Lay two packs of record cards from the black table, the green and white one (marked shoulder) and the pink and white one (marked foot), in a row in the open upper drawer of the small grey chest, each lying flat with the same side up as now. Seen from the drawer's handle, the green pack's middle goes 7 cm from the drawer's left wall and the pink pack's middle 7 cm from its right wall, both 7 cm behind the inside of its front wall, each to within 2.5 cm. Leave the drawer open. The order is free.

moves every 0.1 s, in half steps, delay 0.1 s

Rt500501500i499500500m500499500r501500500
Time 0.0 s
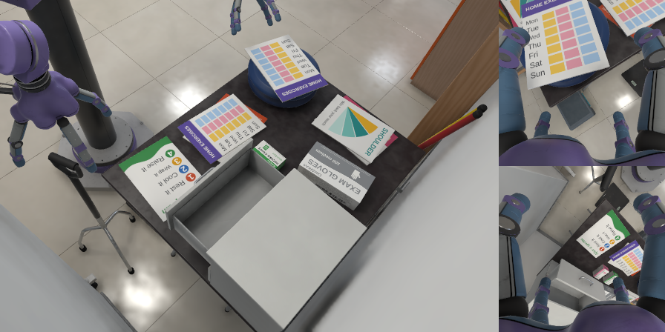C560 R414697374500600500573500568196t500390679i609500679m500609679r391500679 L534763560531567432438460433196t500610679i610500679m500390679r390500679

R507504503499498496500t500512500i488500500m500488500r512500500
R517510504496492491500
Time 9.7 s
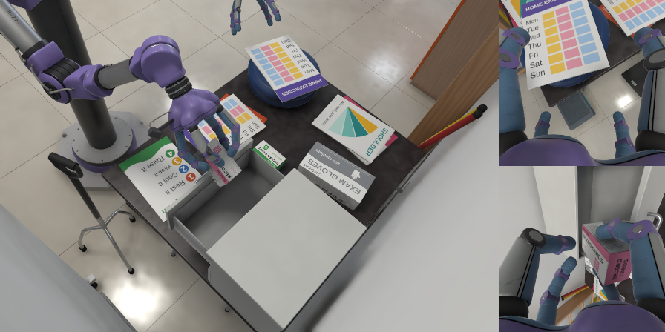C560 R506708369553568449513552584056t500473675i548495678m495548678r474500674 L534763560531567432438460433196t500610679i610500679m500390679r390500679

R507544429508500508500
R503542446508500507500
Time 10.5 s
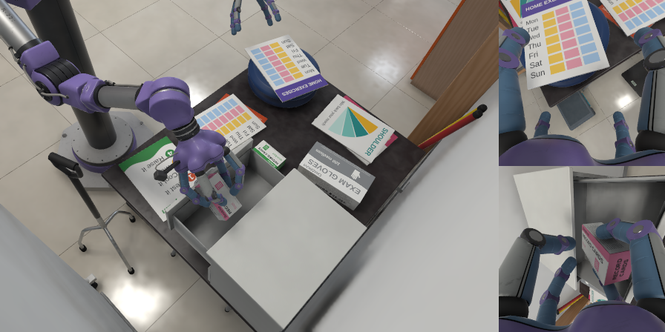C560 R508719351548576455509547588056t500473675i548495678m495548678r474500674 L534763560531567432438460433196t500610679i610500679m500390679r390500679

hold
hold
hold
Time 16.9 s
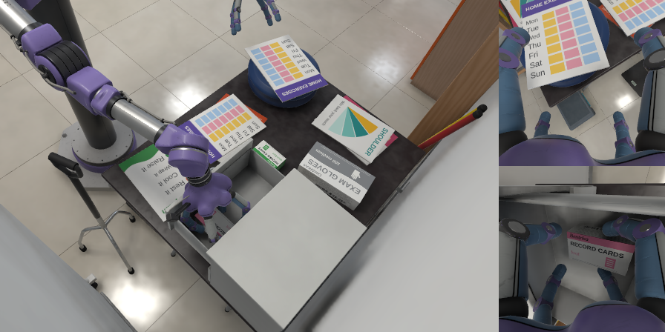C560 R507751343531590471501530595098t500442679i559499679m499559679r442500679 L534763560531567432438460433196t500610679i610500679m500390679r390500679

hold
R498490502
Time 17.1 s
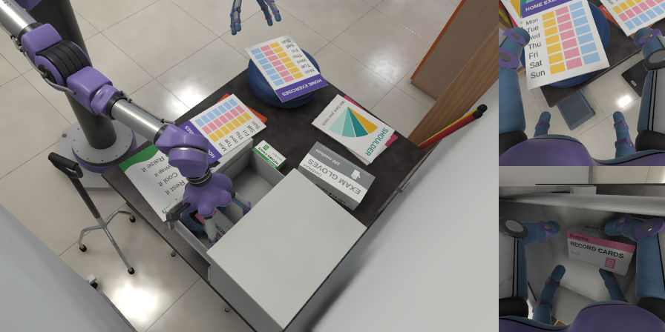C560 R507751343531590471501530595102t500440679i561500679m501561679r440500679 L534763560531567432438460433196t500610679i610500679m500390679r390500679

R495476505
R493466506
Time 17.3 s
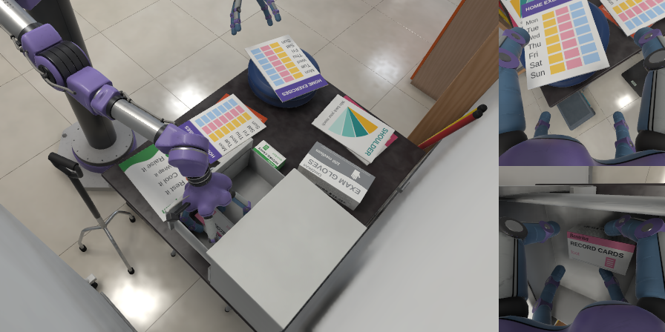C560 R507750344531590471502530595101t500440679i561500679m501561679r440500679 L534763560531567432438460433196t500610679i610500679m500390679r390500679

R492462508
R493458508
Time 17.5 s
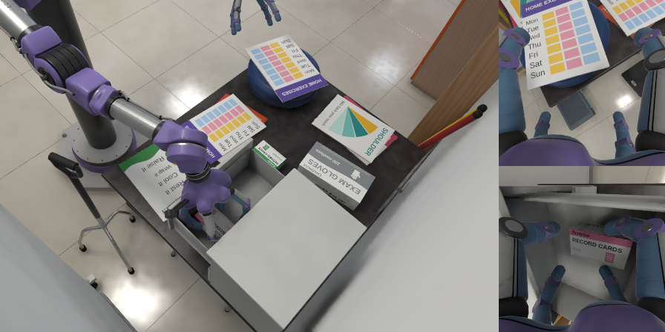C560 R507746344531590471502530595101t500440679i561500679m501561679r440500679 L534763560531567432438460433196t500610679i610500679m500390679r390500679

R493456508
R493450506
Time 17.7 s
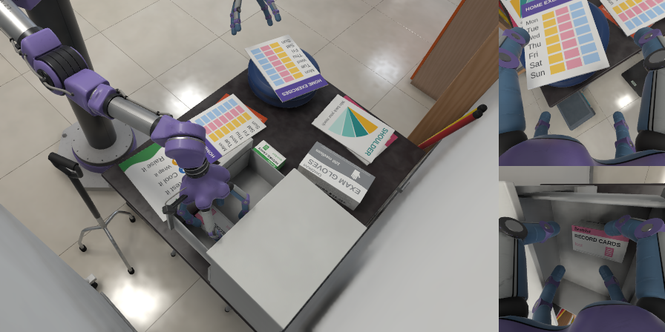C560 R506742345531590471502531595101t500440679i560500679m501561679r440500679 L534763560531567432438460433196t500610679i610500679m500390679r390500679

R493444506
R495440505
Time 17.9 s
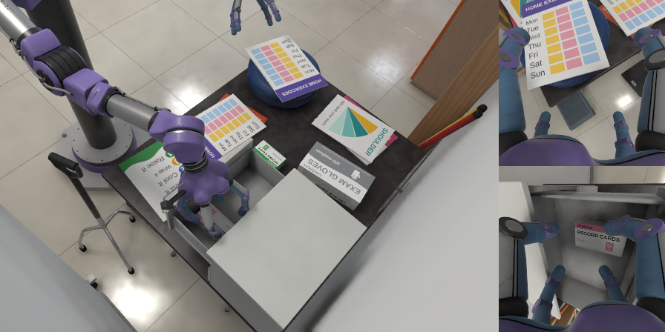C560 R505737346531590471502530595101t500440679i560500679m500560679r440500679 L534763560531567432438460433196t500610679i610500679m500390679r390500679

R497442503
R498460500
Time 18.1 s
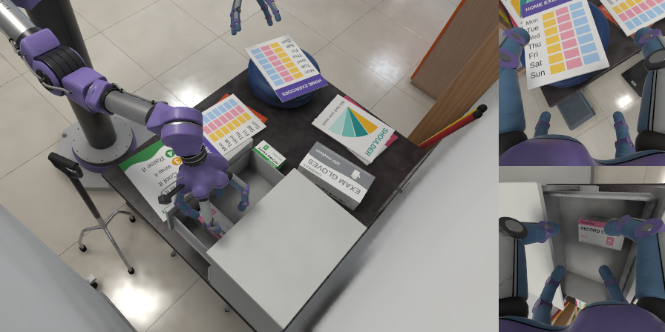C560 R504730346531590471502531595101t500440679i560500679m500560679r440500679 L534763560531567432438460433196t500610679i610500679m500390679r390500679

hold
hold
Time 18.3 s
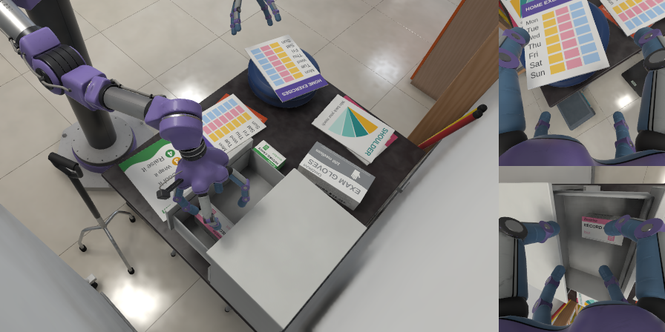C560 R504725346531590471502530595101t500440679i560500679m500560679r440500679 L534763560531567432438460433196t500610679i610500679m500390679r390500679

hold
hold
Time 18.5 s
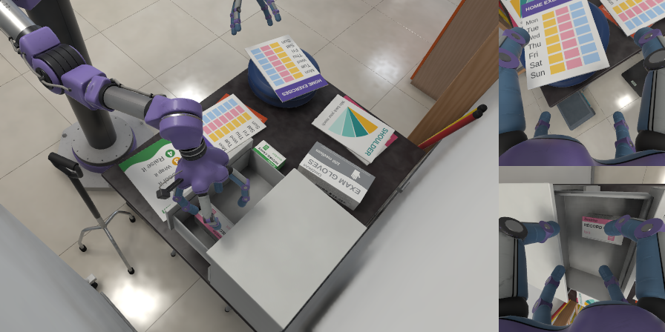C560 R504725346531590471502530595101t500440679i560500679m500560679r440500679 L534763560531567432438460433196t500610679i610500679m500390679r390500679

R512488518498500498500t500493500i506500500m500507500r493500500
R522476536493500495500
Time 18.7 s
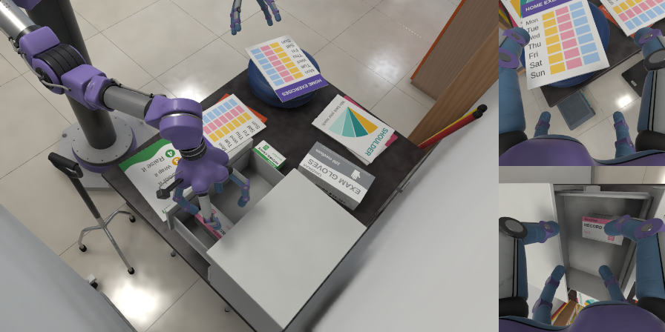C560 R504725347531590471502530595101t500440679i560500679m500560679r440500679 L534763560531567432438460433196t500610679i610500679m500390679r390500679

R531468559488500490500
R534468572485500489500
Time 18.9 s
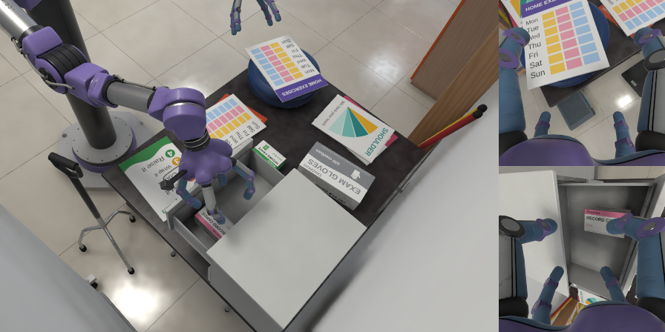C560 R507722351534588468502534594112t500434679i565500679m500566679r435500679 L534763560531567432438460433196t500610679i610500679m500390679r390500679

R535470586485500487500
R536472599485500487500
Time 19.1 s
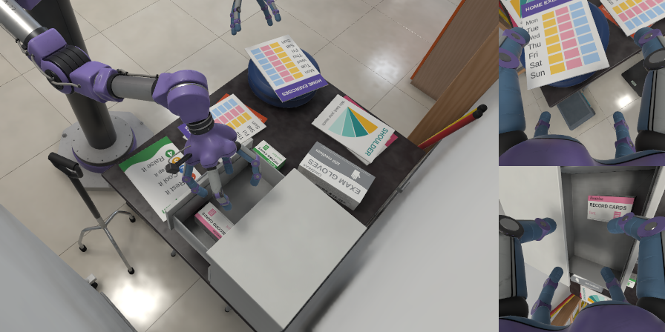C560 R511718359538585463504539592114t500433679i566500679m500567679r433500679 L534763560531567432438460433196t500610679i610500679m500390679r390500679

R531480606487500488500
R530486608487500488500
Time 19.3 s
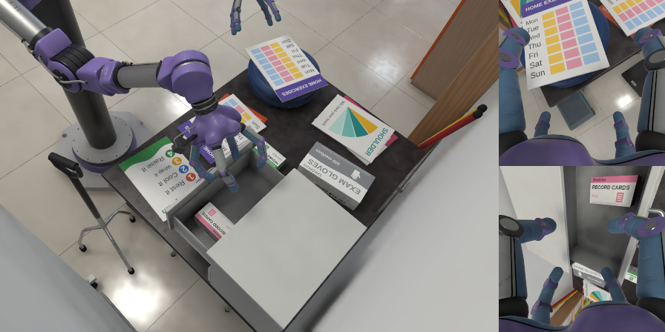C560 R515715370542581458506543590114t500433679i566500679m500567679r433500679 L534763560531567432438460433196t500610679i610500679m500390679r390500679

R526498609489500488500
R525508607490500490500
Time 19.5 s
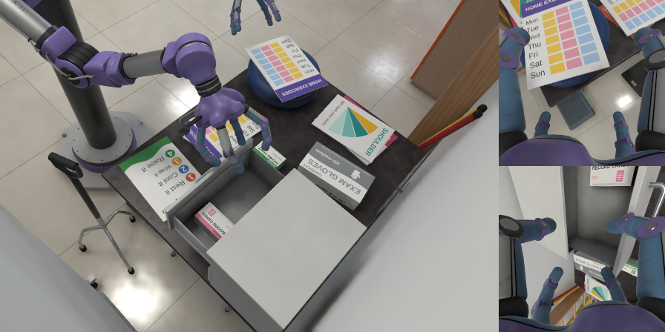C560 R518714382545577455508547588114t500433679i566500679m500567679r433500679 L534763560531567432438460433196t500610679i610500679m500390679r390500679

R529520604492500492500
R532532601492500493500
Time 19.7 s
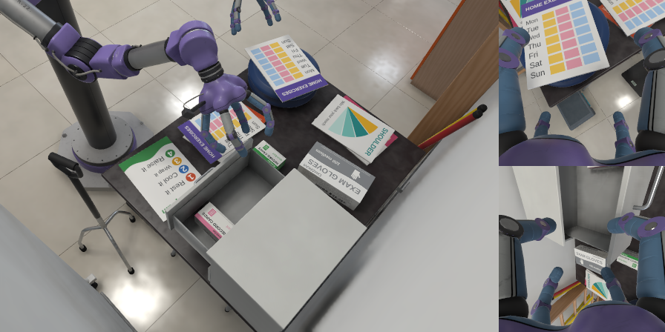C560 R520715393548573452510550586114t500433679i566500679m500567679r433500679 L534763560531567432438460433196t500610679i610500679m500390679r390500679

R537546594492500493500
R544556587494500493500
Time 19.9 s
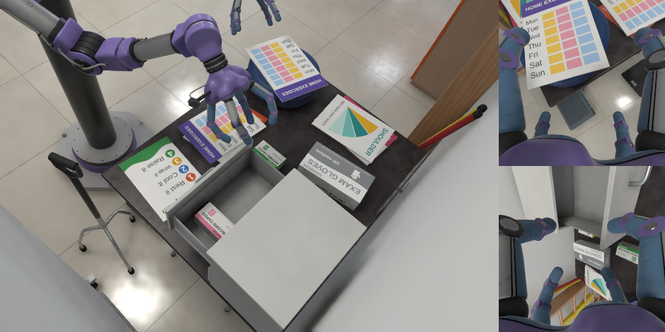C560 R524718403550571450511552585114t500433679i566500679m500567679r433500679 L534763560531567432438460433196t500610679i610500679m500390679r390500679

R551566573494498491500
R554574562492496492500
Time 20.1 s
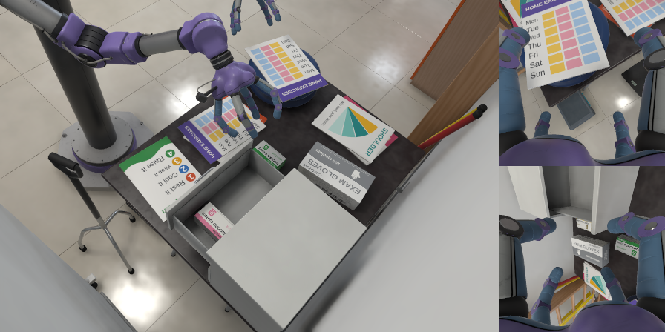C560 R529724412552569449513553584114t500433679i566500679m500567679r433500679 L534763560531567432438460433196t500610679i610500679m500390679r390500679

R557582547492496490500
R559588534492496490500
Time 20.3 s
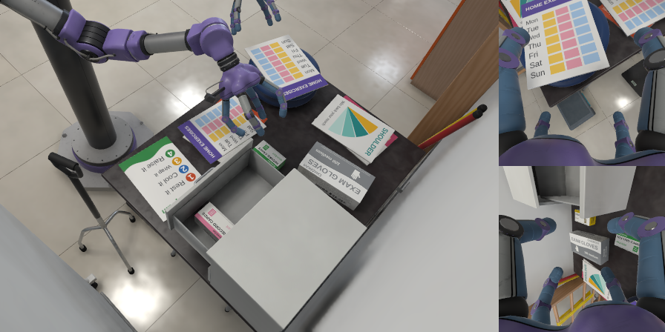C560 R535732418554566448513555582114t500433679i566500679m500567679r433500679 L534763560531567432438460432196t500610679i610500679m500390679r390500679

R555596525492494490500
R549598518491494488500
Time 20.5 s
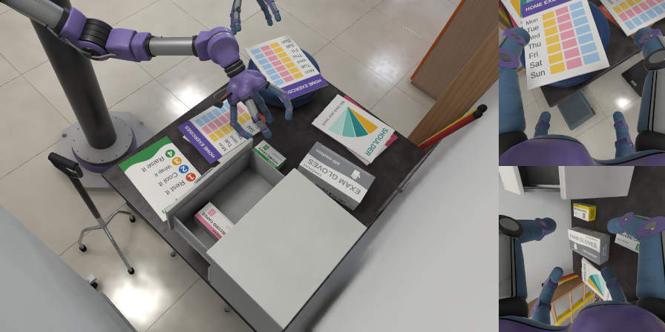C560 R541742421557562446514557581114t500433679i566500679m500567679r433500679 L534763560531567432438460432196t500610679i610500679m500390679r390500679

R540598514491494488500
R533596509494492489500
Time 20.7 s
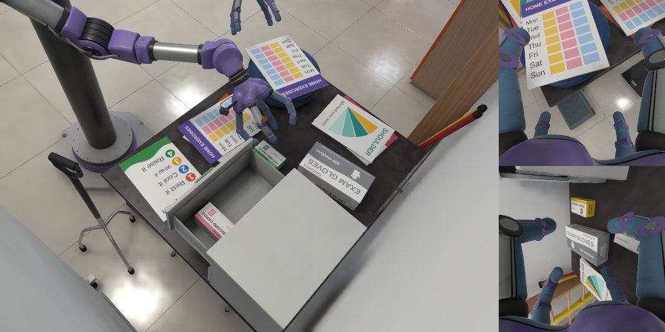C560 R546752423560558445515559579114t500433679i566500679m500567679r433500679 L534763560531567432438460432196t500610679i610500679m500390679r390500679

R524584505496492491500
R515568503496494493500
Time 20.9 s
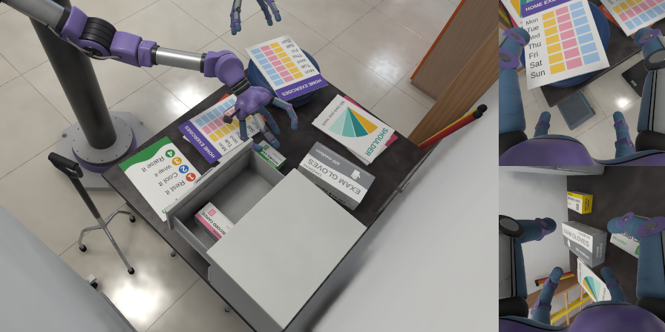C560 R550762425564555446515561578114t500433679i566500679m500567679r433500679 L534763560531567432438460432196t500610679i610500679m500390679r390500679

R506538501
R502514498500498498500
